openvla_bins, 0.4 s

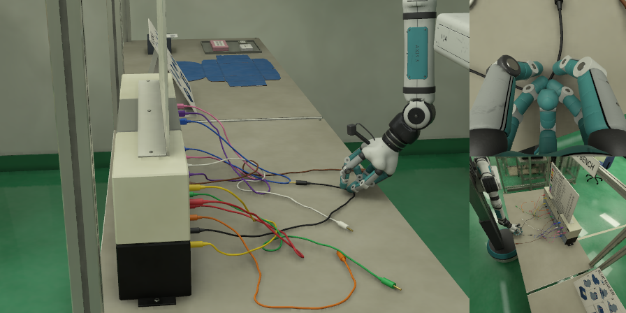R 297 77 1810, -58 71 40, 76 29 58, 19, tips 0 -24 147, 23 -8 147, 2 7 142, 13 -17 93, -5 -3 146. Base. Camera 716, 0 -94 -35

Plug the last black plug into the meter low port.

141 129 125 128 126 127 29 128 128 128 128 128 128 128 128 128 128 128 128 128 128 128 128 128 128
